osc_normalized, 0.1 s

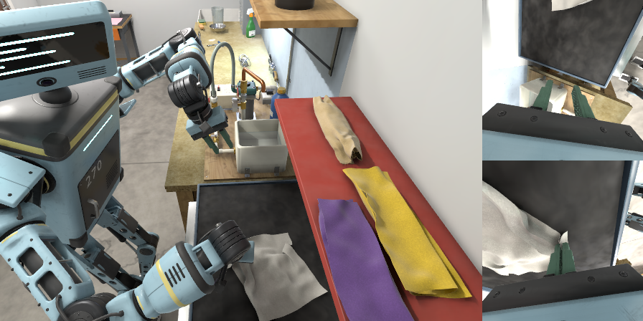R 534 -210 29, -2 35 -94, -100 -3 1, 2. L 477 51 211, 42 6 -91, -90 -14 -42, 38. Base. Camera 590 -599 746, -6 74 -67, 100 9 0

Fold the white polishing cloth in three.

[-0.029, -0.041, -0.001, -0.002, 0.004, 0.067, 0.92, 0.000, 0.000, 0.000, 0.000, 0.000, 0.000, 0.31, 0.000, 0.000, 0.000]
